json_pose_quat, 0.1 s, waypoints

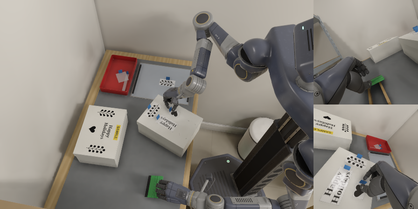R 375 -267 146, 3 19 -98, 59 -80 -14, 5, tips 15 32 124, 16 62 126, 6 44 74, -10 40 66, -21 39 59. L 484 75 82, 40 -45 -80, -77 32 -56, 20, tips 15 -29 125, 21 -64 125, 4 -64 125, -12 -65 122, -27 -67 110. Base. Camera 587 379 1209, -12 -53 -84, -98 21 1
{"right": {"position": [0.375, -0.267, 0.146], "rotation": [0.086, -0.947, -0.307, -0.043], "gripper": 0.005, "thumb": [0.015, 0.032, 0.124], "index": [0.016, 0.062, 0.126], "middle": [0.006, 0.044, 0.074], "ring": [-0.010, 0.040, 0.066], "little": [-0.021, 0.039, 0.059]}, "left": {"position": [0.484, 0.075, 0.082], "rotation": [0.053, -0.494, 0.809, -0.313], "gripper": 0.020, "thumb": [0.015, -0.029, 0.125], "index": [0.021, -0.064, 0.125], "middle": [0.004, -0.064, 0.125], "ring": [-0.012, -0.065, 0.122], "little": [-0.027, -0.067, 0.110]}, "base": [0.000, 0.000, 0.000]}

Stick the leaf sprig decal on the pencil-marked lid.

{"right": {"position": [0.366, -0.299, 0.165], "rotation": [0.084, -0.965, -0.245, -0.046], "gripper": 0.008, "thumb": [0.015, 0.030, 0.124], "index": [0.015, 0.064, 0.126], "ring": [-0.010, 0.040, 0.067], "little": [-0.021, 0.039, 0.060]}, "left": {"position": [0.484, 0.076, 0.082], "rotation": [0.055, -0.496, 0.810, -0.309], "gripper": 0.019, "thumb": [0.015, -0.030, 0.124], "little": [-0.027, -0.066, 0.110]}}
